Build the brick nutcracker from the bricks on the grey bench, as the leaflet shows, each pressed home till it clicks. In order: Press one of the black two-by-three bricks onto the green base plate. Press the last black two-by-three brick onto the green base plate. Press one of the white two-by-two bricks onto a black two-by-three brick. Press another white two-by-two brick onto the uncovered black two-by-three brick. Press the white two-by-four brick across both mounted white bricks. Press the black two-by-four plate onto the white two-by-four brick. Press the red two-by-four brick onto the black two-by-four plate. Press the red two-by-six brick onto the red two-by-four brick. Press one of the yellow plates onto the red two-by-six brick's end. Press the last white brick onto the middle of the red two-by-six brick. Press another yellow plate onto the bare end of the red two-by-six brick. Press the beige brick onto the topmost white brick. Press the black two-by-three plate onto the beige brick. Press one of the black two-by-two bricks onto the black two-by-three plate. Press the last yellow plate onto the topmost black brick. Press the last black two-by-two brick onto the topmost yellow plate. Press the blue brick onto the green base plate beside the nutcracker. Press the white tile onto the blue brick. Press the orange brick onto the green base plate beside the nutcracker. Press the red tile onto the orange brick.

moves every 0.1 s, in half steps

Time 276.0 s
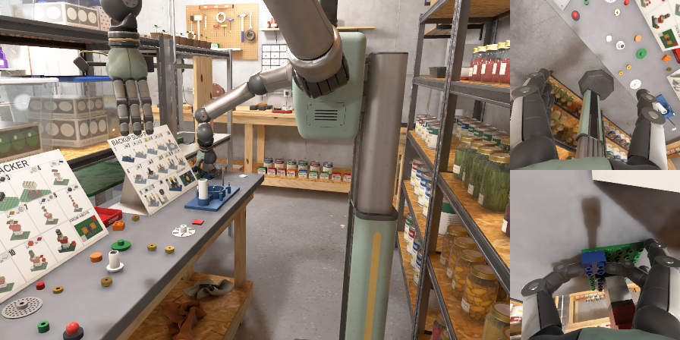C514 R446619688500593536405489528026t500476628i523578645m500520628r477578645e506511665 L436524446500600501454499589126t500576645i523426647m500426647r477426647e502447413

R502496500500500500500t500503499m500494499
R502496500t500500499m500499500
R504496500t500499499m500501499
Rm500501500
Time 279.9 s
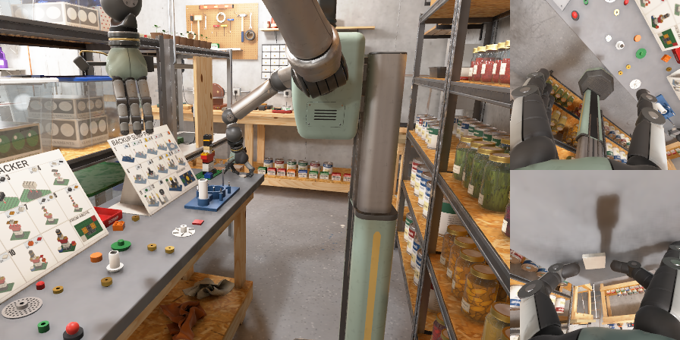C514 R487622698517593532416497554042t500470629i523602630m500529631r477603629e530506676 L436524447500600500454500589126t500576645i523426647m500426647r477426647e502447413

Rm500491500
R502500498m500495500
Rt500503500m500495500
Rm500496500
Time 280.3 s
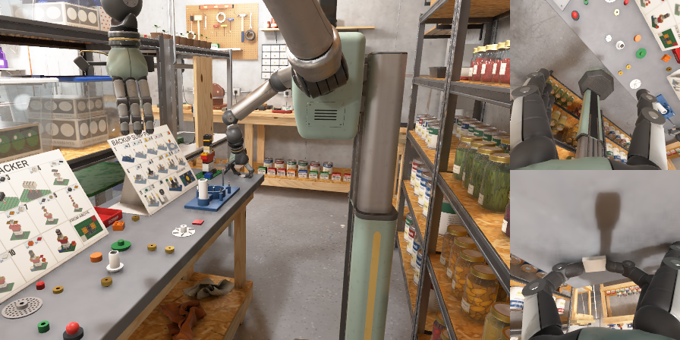C514 R487622697517593532416496554030t500475629i523603629m500522631r477603629e530506676 L436524447500600500454500589126t500576645i523426647m500426647r477426647e502447413

Rt500502500
Rt500503500m500499500
Rt500501499m500496498r500499501
Ri500497503m500494497r500497503
R502486500t500502498i500496504m500493497r500496504
R502470498t500503499i500495504m500494498r500494505
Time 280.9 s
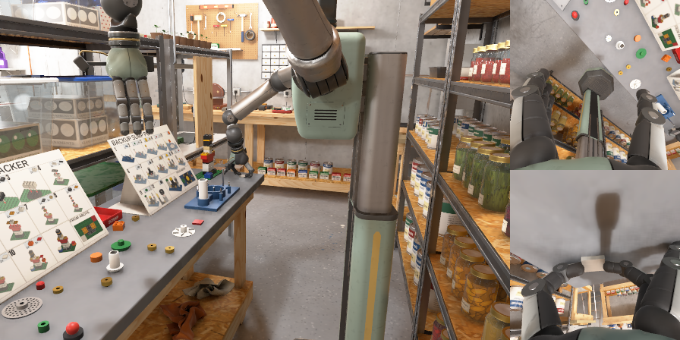C514 R487621697517593532416496554026t500475629i523601630m500519630r477601631e531506676 L436524447500600500454500589126t500576645i523426647m500426647r477426647e502447413

R500456496500498500500t500504499i500496503r500494505
R493446488500494500500t500505498i500496503m500494498r500494504
R480448469500478500500i500497502r500494505
R462456451500462500500i500498501r500493505
